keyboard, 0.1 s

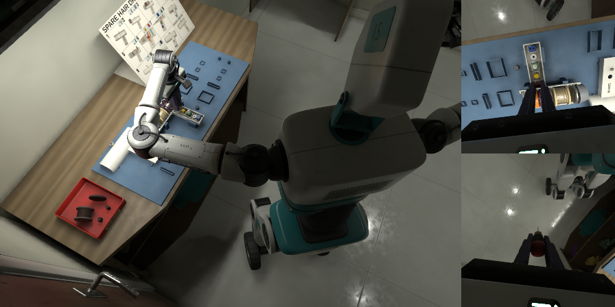R 597 801 713, 0 100 0, -100 0 1, 29. L -214 1011 706, 0 100 0, -46 0 -89, 13. Base. Camera 1091, 0 90 44, 100 0 0

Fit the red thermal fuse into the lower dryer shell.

R> x29 L> f1 w1 x13
